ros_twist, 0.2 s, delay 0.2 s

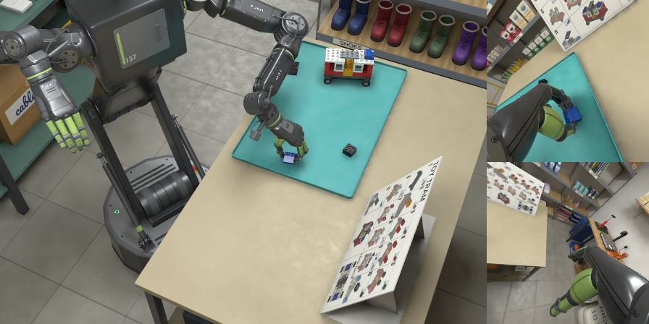R 368 -327 1262, 0 0 -100, 100 0 0, 96, tips 15 -12 123, 21 106 124, 4 106 125, -13 107 122, -28 104 102. L 477 248 844, -1 1 -100, -78 -63 0, 27, tips 15 -26 124, 24 -69 125, 6 -68 125, -10 -41 65, -21 -39 59. Base. Camera 1391 -532 2323, -52 34 -78, 58 81 -3

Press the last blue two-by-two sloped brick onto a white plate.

right_twist: {linear: {x: 0.002, y: -0.002, z: -0.001}, angular: {x: 0.00, y: 0.00, z: 0.00}}
right_gripper: {position: 0.096}
right_thumb: {thumb_x: 0.000, thumb_y: 0.000, thumb_z: 0.000}
right_index: {index_x: 0.000, index_y: 0.000, index_z: 0.000}
right_middle: {middle_x: 0.000, middle_y: 0.000, middle_z: 0.000}
right_ring: {ring_x: 0.000, ring_y: 0.000, ring_z: 0.000}
right_little: {little_x: 0.000, little_y: 0.000, little_z: 0.000}
left_twist: {linear: {x: -0.068, y: 0.098, z: 0.051}, angular: {x: 0.00, y: 0.01, z: -0.44}}
left_gripper: {position: 0.010}
left_thumb: {thumb_x: 0.000, thumb_y: 0.000, thumb_z: 0.000}
left_index: {index_x: -0.001, index_y: 0.017, index_z: -0.007}
left_middle: {middle_x: -0.004, middle_y: 0.022, middle_z: -0.007}
left_ring: {ring_x: 0.000, ring_y: -0.001, ring_z: -0.011}
left_little: {little_x: 0.000, little_y: -0.004, little_z: -0.006}
cmd_vel: {linear: {x: 0.000, y: 0.000}, angular: {z: 0.00}}
